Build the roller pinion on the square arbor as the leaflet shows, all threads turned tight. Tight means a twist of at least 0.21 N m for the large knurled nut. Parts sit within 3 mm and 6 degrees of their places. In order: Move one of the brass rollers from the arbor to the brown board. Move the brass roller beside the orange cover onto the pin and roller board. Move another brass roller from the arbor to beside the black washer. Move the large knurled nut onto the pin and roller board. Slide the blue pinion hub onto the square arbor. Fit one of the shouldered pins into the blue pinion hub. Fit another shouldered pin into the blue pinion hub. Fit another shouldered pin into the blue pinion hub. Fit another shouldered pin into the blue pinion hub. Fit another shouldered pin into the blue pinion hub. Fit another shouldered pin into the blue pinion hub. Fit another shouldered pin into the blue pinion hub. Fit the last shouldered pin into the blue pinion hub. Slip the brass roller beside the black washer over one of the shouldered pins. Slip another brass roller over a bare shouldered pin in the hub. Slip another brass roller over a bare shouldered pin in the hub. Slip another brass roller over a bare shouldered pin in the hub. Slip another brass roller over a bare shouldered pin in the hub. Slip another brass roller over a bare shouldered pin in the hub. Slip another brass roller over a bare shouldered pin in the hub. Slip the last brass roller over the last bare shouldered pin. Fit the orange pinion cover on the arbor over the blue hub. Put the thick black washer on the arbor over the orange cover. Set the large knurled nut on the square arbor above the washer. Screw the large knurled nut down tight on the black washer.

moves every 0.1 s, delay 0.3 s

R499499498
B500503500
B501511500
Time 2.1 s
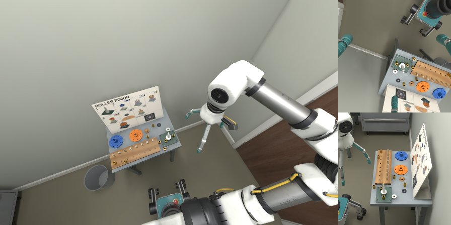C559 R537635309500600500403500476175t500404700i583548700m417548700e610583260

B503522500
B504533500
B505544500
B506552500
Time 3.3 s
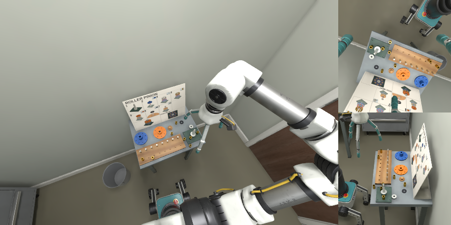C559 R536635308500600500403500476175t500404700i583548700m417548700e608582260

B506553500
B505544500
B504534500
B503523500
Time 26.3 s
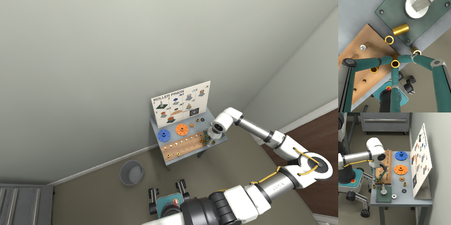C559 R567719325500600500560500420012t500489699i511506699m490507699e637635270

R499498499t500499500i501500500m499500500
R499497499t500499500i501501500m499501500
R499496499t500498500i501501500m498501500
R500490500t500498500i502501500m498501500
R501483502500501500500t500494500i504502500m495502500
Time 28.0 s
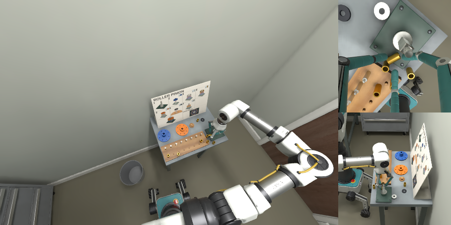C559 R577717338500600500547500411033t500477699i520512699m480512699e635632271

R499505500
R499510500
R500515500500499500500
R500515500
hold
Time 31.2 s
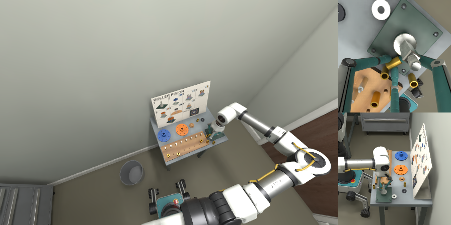C559 R577724338500600500547500412017t500485700i512508700m487508700e635633273

R499498499t500507498i493496498m510493496
R499490499t500507498i496498499
R499478499m507491497
R499463499500499500500
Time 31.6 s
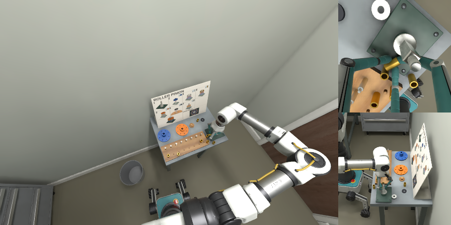C559 R577724338500600500547500412012t500486699i509505698m489508699e635633273

R499452499
R499446499m508490496
R499443500500499500500
R500445505
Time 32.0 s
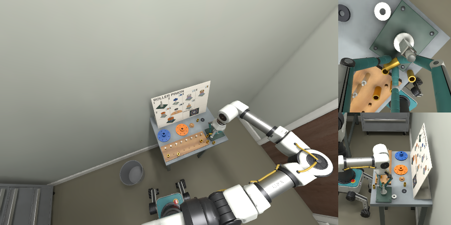C559 R577715338500600500548500412013t500486699i509506698m489508699e635631271

R501448512500498500500i496499499m507489496
R503468524
R504490535499498500500e482482522
R505513541
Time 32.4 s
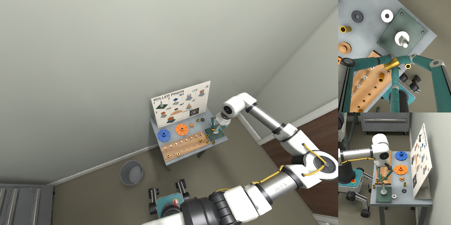C559 R577698340500600500549501413013t500486699i509506698m488508699e633624270

R506527543500498500500
R506533542t500509497i497498499m509489495
R505535540501498500500t500510497i496497499m511488495
R505536540t500511496i495496498m512487494
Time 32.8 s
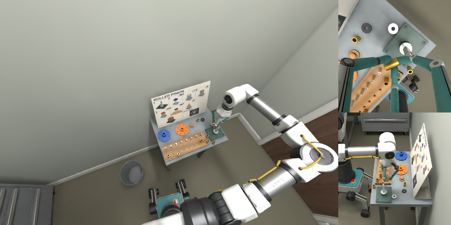C559 R578698352500600499550499414013t500486699i508506698m488507699e627619278

R505536540t500512496i494496497
R505536539501499500500t500511497
R505537538i495497498
R504534531502499500500
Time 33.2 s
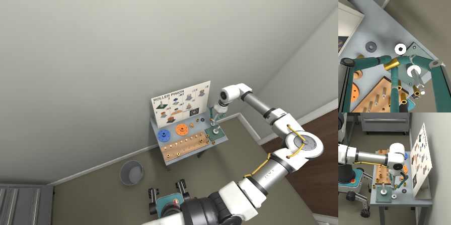C559 R580710365500600498552499415012t500486699i508505698m488507699e620619288

R502530523502499500500
R501520512
R500510505t499507498i500499500m508491496
hold
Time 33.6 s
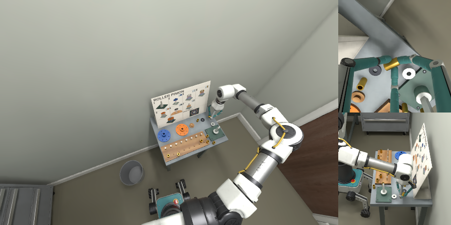C559 R582722376500600499553499415012t500486699i508505698m488507699e614622296

Rt499509497m509490495
hold
hold
hold
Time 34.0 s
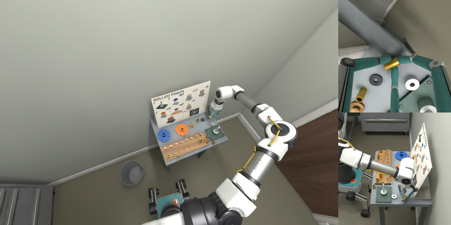C559 R582725378500600500553500415013t500486699i509505698m488507699e613624298

R501499498
R502500498
R502502498
R501504498
R500504499
hold
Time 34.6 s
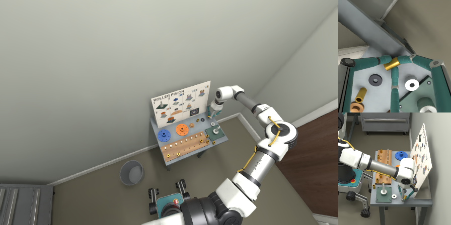C559 R583725378500600500553500415013t500486699i509505698m488507699e614624298

R499500499
hold
hold
Rt500504499i499500500m505494498
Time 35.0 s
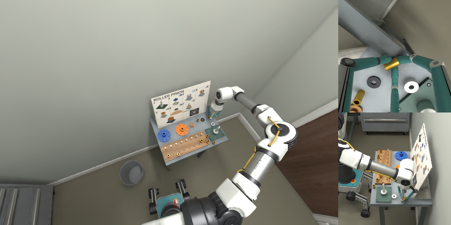C559 R583726378500600500553500415013t500486699i509506698m488507699e613624298

Rt500499500i500500501m501500500
Ri501500500m499500500
Rt500498500i502501500m498500500
Rt500498500i503502500m498501500
Rt500497500i503502500m497501500
Rt500492500i508504500m492504500
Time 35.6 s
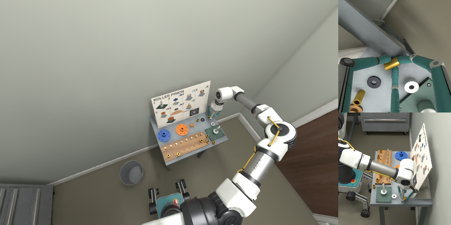C559 R583726378500600500553500415015t500485699i509506698m487509699e613624298

Rt500490501i508504501m490504501
Rt500491501m491504501
Rt500494501i503501501m493503501
R500496498i503501501
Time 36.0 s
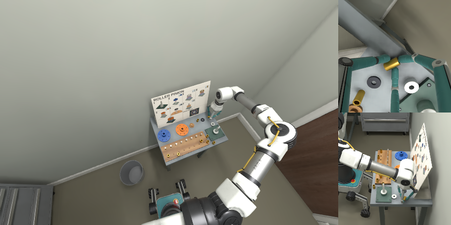C559 R583726378500600500553500415027t500479699i515509698m483511699e614624298

R500488498t500501500i500499500m501500500
R500479492500503500500t500507498i494497498m508495498e505497494
R499470482500508500500t500511497i488493496m514492496e512494485
R500470470500512500500t500511497i488493496m514492496
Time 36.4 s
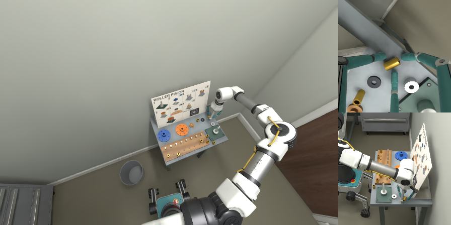C559 R583726378500600500553500415039t500473700i519511699m475514699e614624298

R501476461500514499500t500496502i507504502m496503502
R501487462500512499500
R500498470499509500500
R499504481499505500500
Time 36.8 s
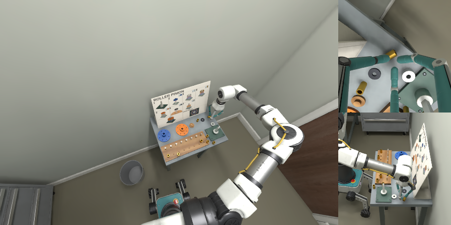C559 R583718373499600500546501411011t500485697i508504696m490506696e619622291

hold
hold
hold
hold
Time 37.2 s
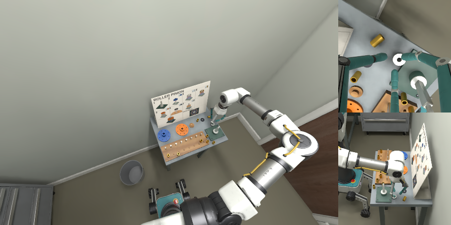C559 R583718364500600500537500407033t500476700i520511699m480512699e623622286

hold
R500504499t500497500i503502500m497501500
R500509499t500495500i505503500m495502500
R500514499m496502500
R500516499
R500517499
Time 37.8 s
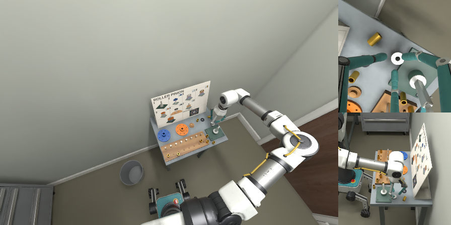C559 R583719364500600500537500407037t500474700i521512699m478512699e623622286

R500515498
R500510499
hold
hold
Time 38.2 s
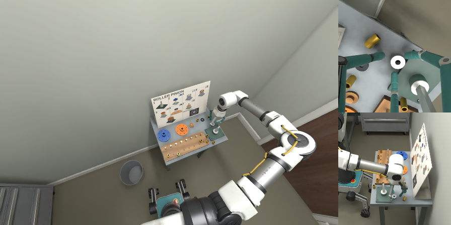C559 R584724364500600500537500407044t500471700i524514699m475514699e623624288

R499499498
hold
hold
Rt500505500i496498500m504498500
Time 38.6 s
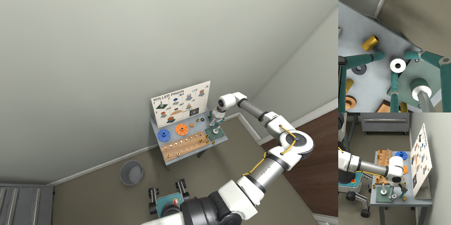C559 R584726363500600500537500407044t500471700i524514699m475514699e623624288

hold
Rt500505500i496498500m504498500
Rt500505500i496498500m504498500
Rt500505500i496498500m504498500
Rt500505500i501500500m500501500
Rt500505500m499500500
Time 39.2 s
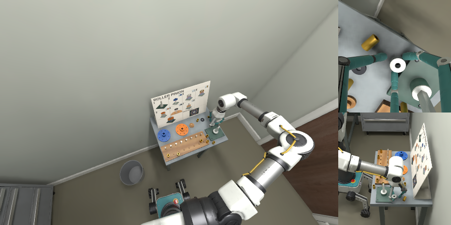C559 R584726363500600500537500407034t500477700i521512699m479512699e623624288

Rt500505500i501501500
Rt500505500
Rt500505500
Rt500503499i497498499m504498499
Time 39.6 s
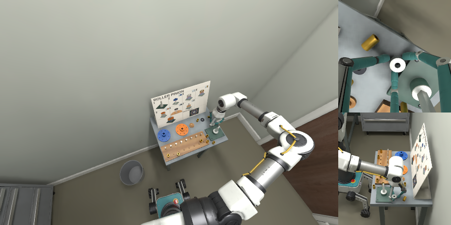C559 R584726363500600500537500407030t500484700i521512699m479512700e623624288

Rt500506497i491495497m510495497
Rt500509496i487492496m514493496
hold
R499492499i487493496
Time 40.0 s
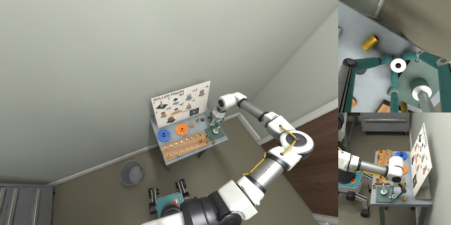C559 R584726364500600500537500407027t500488700i521512699m480511699e623624288

R499482499500502500500
R495467496500505500500m512494496
R489453490500510500500e503490490
R478450480500515500500t500509497i486492496m513493496e503486487
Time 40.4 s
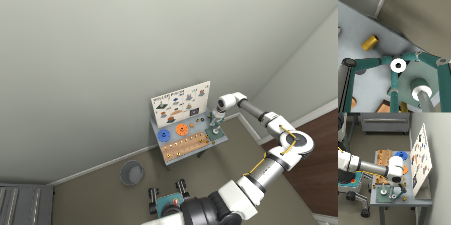C559 R584726363500600500536500407024t500489699i520511699m481510699e623624287

R465457469500519500500t500510497i485491495m515492495
R454472460500522499500t500511496i483490494m517491494
R447486455500524499500
R445496452500525500500i484493495m518492494
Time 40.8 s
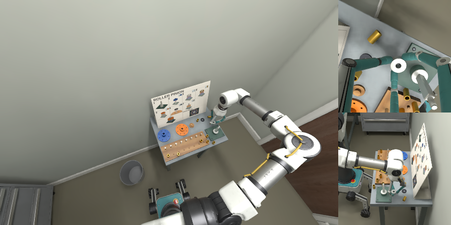C559 R580712360499600500526500403024t500489699i520511699m481510699e624619283

R444501451499526500500i484494495
R444503450499526501500e487484505
R444503451499527500500e483481508
R444504451500526501500t500507498i483495495
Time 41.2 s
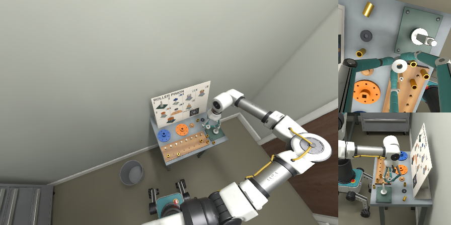C559 R564708346500600501499501400020t500492697i519509698m481509699e621612282

R444505451500525501500
R446511453500523501500
R451520457499520501500m519493493
R462527466499516501500e468493524
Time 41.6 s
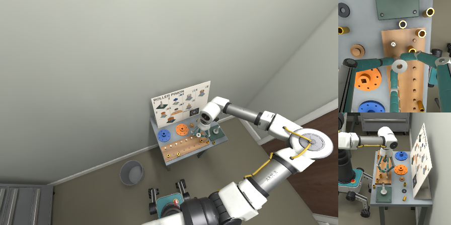C559 R546709331501600501471501404020t500492697i518509698m481509699e614604285

R476529478499511501500e483510524
R488524489t500506498m520494494e496518519
R496515495500503501500
hold
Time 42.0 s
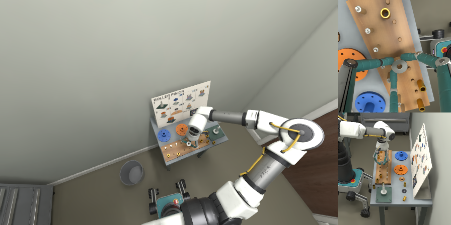C559 R532716318501600500451501413020t500492698i518510698m481509699e603599292

hold
hold
Ri483495495m520495494
hold
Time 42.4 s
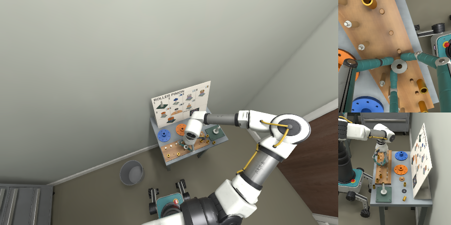C559 R530721316500600500447500415020t500492698i518509698m481509699e603602294

R499502499
R499504499
R499506499
R499506498
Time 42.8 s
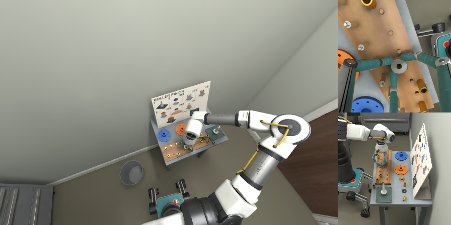C559 R530721316500600500447500415020t500492698i518509698m481509699e603602294

Rt500506498i482497495m520496494
hold
R499498499
hold
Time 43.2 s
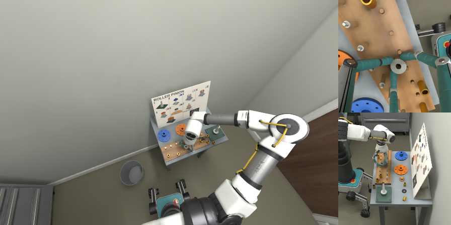C559 R530723317500600500447500415020t500491698i518508698m481508698e602603295

hold
R499499498
hold
Rt500505498
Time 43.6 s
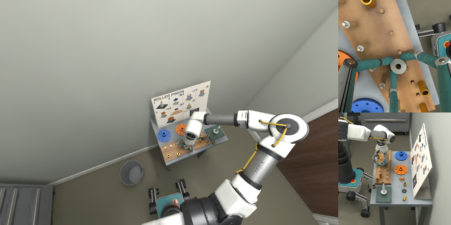C559 R530723317500600500447500415020t500491698i518508698m481508698e602602295

Ri481498495
R500500501
R501500503
hold
Rm521496493
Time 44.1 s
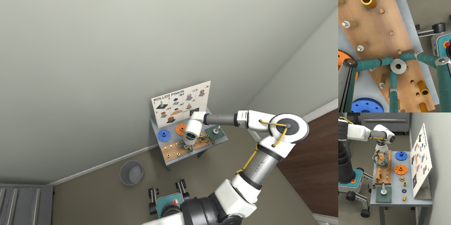C559 R530723316500600500447500415020t500491698i518508698m481508698e602602295

R500498500
Rt500503499
hold
Ri483496495m518495494
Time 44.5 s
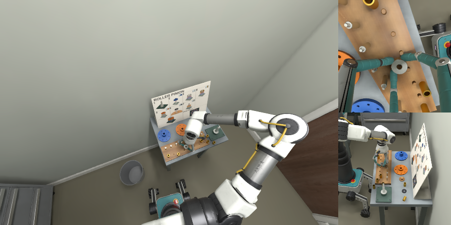C559 R530723317500600500448500415020t500492698i518511699m481509699e602603295

Rt500501500i493498498m509499498
R499498499t500499500i501500500m500501500
Rm499501500
R499497499t500498500i501500500m499501500
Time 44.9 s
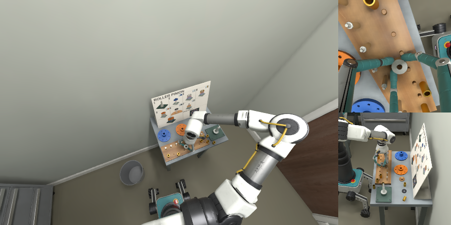C559 R530723318500600500447500415021t500492698i518511699m481508699e602603295

R499491499t500497500i502501500m499501500
R499483499t500496500i503502500m498502500
R493473495t500485501i509505500m493506500
R485465491500499500500t500485501i506503500m494505500
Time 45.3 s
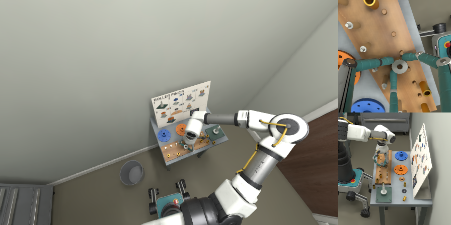C559 R530722318500600500447500415025t500490698i520512699m479510699e603602295

R469469495500498500500t500489501i503501500m497503500e486494506
R455479504500497499500i498499500m502500500e475507525
R445491517500496500500t500498500i497498500m503499500e468523541
R442497527500496500500t500499500e465533547
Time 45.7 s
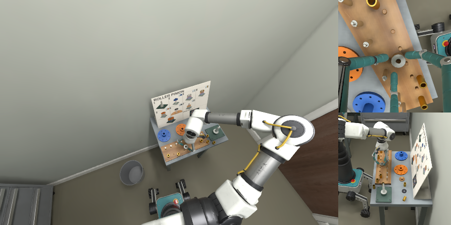C559 R528714316500600500448500415046t500475699i527516699m472515699e601599292

R443499533e462529542
R445499536500497501500e456523536
R447500537500497501500e458524532
R450500535501497500500e466546536
